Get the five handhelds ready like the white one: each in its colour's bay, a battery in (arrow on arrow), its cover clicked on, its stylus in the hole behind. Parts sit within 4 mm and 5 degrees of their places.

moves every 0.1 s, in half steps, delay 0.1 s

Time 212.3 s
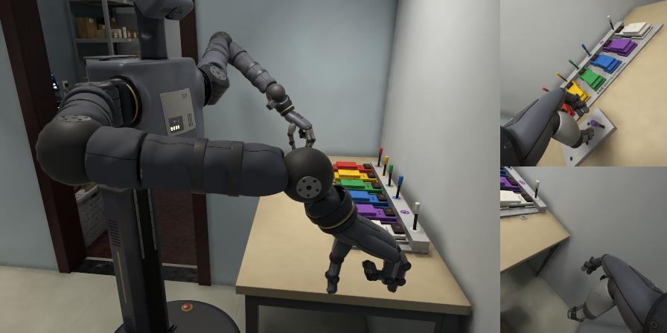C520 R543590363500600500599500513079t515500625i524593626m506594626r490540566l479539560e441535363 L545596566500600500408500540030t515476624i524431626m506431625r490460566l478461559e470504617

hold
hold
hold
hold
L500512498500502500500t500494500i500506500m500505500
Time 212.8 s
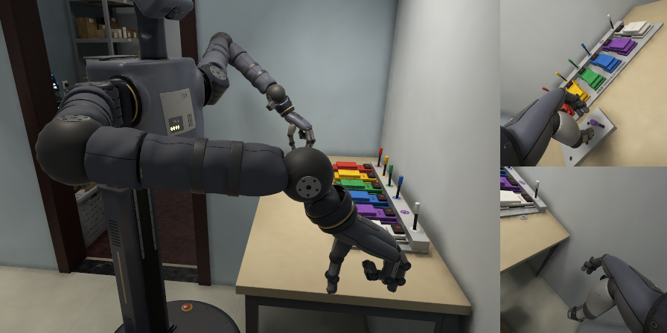C520 R543590363500600500599500513079t515500625i524593626m506594626r490540566l479539560e441535363 L545597567500600500408500540030t515476624i524431626m506431625r490460566l478461559e470505618

L500522498
L501530498t500494500i500506500m500506500
L502534500t500495500i500506500m500506500
L500532500t500496500i500506500m500506500
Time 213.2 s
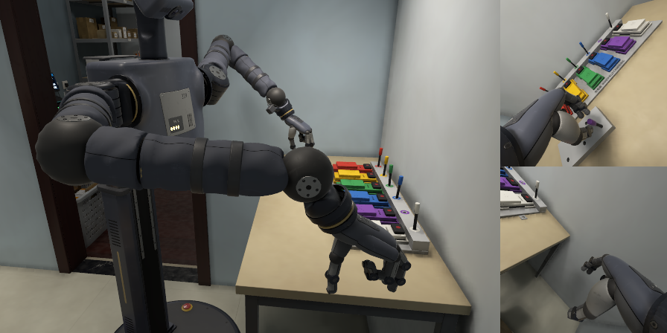C520 R543590363500600500599500513079t515500625i524593626m506594626r490540566l479539560e441535363 L545602566500600500409500540017t515469625i524438626m506437626r490460566l478461559e473510619

L500524500t500495500i500506500m500506500
L500512498t500495500i500506500m500506500
Lt500495500i500506500m500506500
L498502500t500498499i500502499m500501499
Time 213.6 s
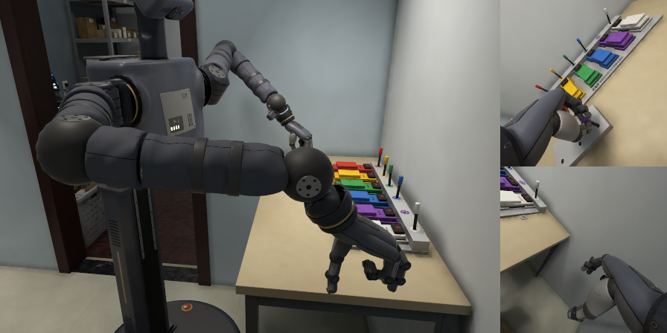C520 R543590363500600500599500513079t515500625i524593626m506594626r490540566l479539560e441535363 L546605566500600500409500540007t515465625i524444626m506443626r490460566l478461559e474512620

Lt500496498m500501498r500500499l501500499
Lr500500498l501500498
Lr500500497
hold
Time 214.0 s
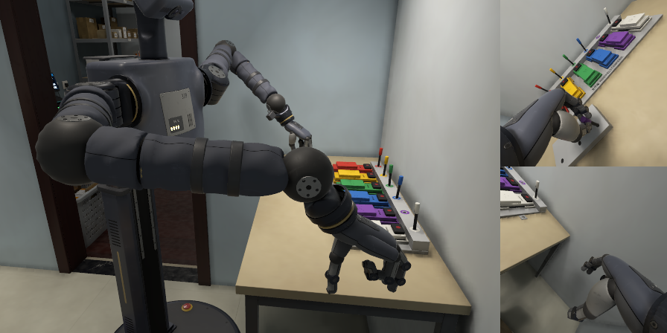C520 R543590363500600500599500513079t515500625i524593626m506594626r490540566l479539560e441535363 L545605566500600500409500540006t515465624i524445626m506444625r490460565l479461558e474512620

hold
L500492500
L500478500
L500452500e483460488
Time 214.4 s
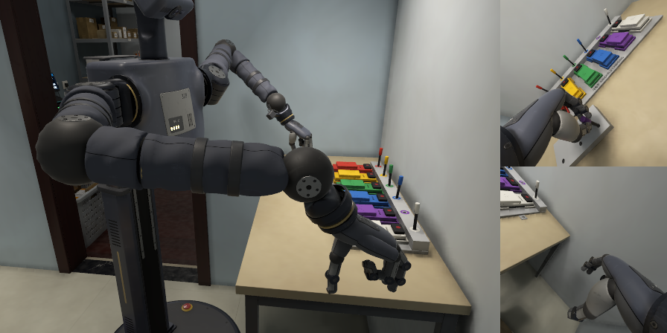C520 R543590363500600500599500513079t515500625i524593626m506594626r490540566l479539560e441535363 L546604566500600500409500540005t515464624i524445626m506443625r490460563l479461557e473511620

L500434500e477444481
L501444496
L506464490498498500500
L521486475498494500500
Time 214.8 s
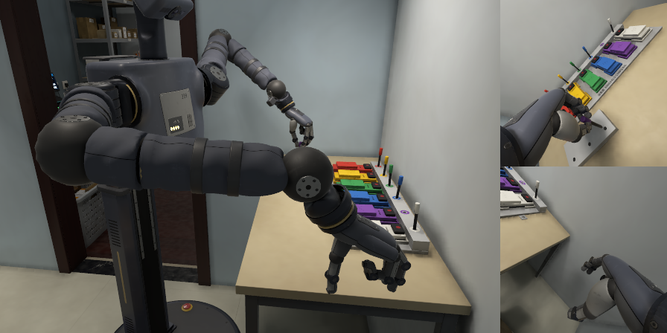C520 R543590363500600500599500513079t515500625i524593626m506594626r490540566l479539560e441535363 L546592566500600500408500540005t515464624i524445626m506443625r490460563l479461557e470502616

L539500456500488500500
L561502428500482500500
L577502410500478500500
L585502398500476500500
